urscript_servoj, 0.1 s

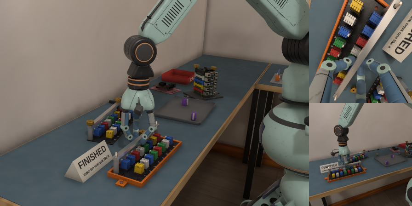R joints -43 39 97 -6 37 47, 365 371 58, 0 3 -100, 100 2 0, 9, tips 0 -21 148, 6 5 148, -6 5 146. Torso joints 275. Base. Camera -42 1105 465, 41 -85 -34, -89 -45 5
servoj([-0.7486, 0.6806, 1.6931, -0.1089, 0.6503, 0.8124])
rq_move(239)
set_thumb([0.000, -0.021, 0.148])
set_index([0.006, 0.005, 0.148])
set_middle([-0.006, 0.005, 0.146])
set_torso([0.275])
set_base([0.000, 0.000, 0.0000])

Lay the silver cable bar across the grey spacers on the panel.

rq_move(229)
set_thumb([0.000, -0.025, 0.147])
set_index([0.010, 0.007, 0.147])
set_middle([-0.010, 0.007, 0.146])
set_base([0.000, 0.000, 0.0001])
